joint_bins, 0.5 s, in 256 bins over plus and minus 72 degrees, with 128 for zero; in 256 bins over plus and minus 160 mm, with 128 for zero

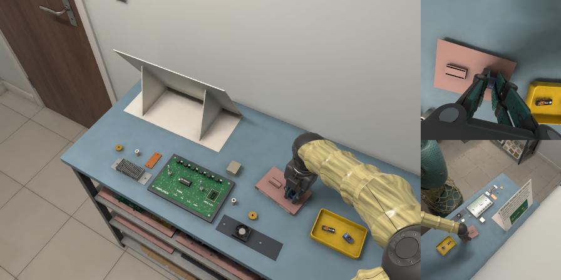R joints 148 38 8 106 -48 -52 51, 695 -418 36, 0 0 -100, -50 -86 0, 15. Torso joints 522. Base. Camera 129 -306 997, 59 15 -79, 22 -98 -3

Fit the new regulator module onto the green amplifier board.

131 127 128 128 130 126 127 0 128 128 128 128
